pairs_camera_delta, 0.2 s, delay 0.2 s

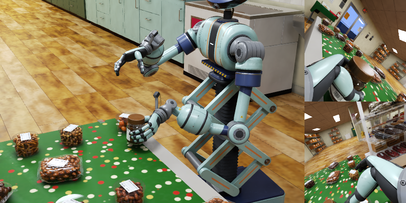R -97 -132 1700, -5 85 -52, -100 -3 4, 93, tips 15 -7 124, 21 101 125, 4 101 125, -12 101 122. L -85 119 1587, -93 35 -13, -25 -34 90, 52, tips 15 -9 124, 20 -75 124, 4 -77 125, -12 -82 121. Camera 770, 0 -93 -37

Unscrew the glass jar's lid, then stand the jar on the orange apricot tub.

R: position x=+9 y=+23 z=-27 rotation rx=+15.9 ry=-6.4 rz=-0.7 grip=-1 thumb thumb_x=+0 thumb_y=+0 thumb_z=+0 index index_x=+0 index_y=+0 index_z=+0 middle middle_x=+0 middle_y=+0 middle_z=+0 ring ring_x=+0 ring_y=+0 ring_z=+0 | L: position x=+17 y=+2 z=+41 rotation rx=+0.0 ry=+1.3 rz=+1.2 grip=-15 thumb thumb_x=+2 thumb_y=-40 thumb_z=-8 index index_x=+0 index_y=+27 index_z=-7 middle middle_x=+1 middle_y=+17 middle_z=-6 ring ring_x=+0 ring_y=+7 ring_z=-1
